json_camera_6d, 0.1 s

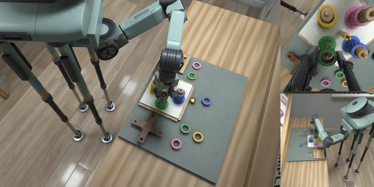R 103 4 943, 0 48 88, 95 -27 15, 43. Base. Camera 1819, 0 -48 -88
{"arm": {"position": [0.103, 0.004, 0.943], "rotation": [-0.313, -0.834, 0.454, 0.950, -0.274, 0.150], "gripper": 0.043}, "base": [0.000, 0.000, 0.000]}

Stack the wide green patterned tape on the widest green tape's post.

{"arm": {"position": [0.103, 0.017, 0.967], "rotation": [-0.312, -0.834, 0.455, 0.950, -0.273, 0.151], "gripper": 0.039}, "base": [0.000, 0.000, 0.000]}
